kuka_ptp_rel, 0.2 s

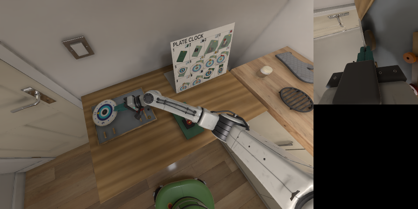R joints 33 39 -91 91 95 -36 29, 774 363 54, 2 95 -33, 0 -33 -95, 5. Torso joints 597. Base. Head -10 64. Camera 503 184 597, 43 -8 -90, -17 -98 0

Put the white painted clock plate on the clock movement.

PTP_REL {A1 1.13, A2 0.89, A3 -0.94, A4 2.80, A5 -2.25, A6 0.31, A7 3.91}
GRIP(0.2)
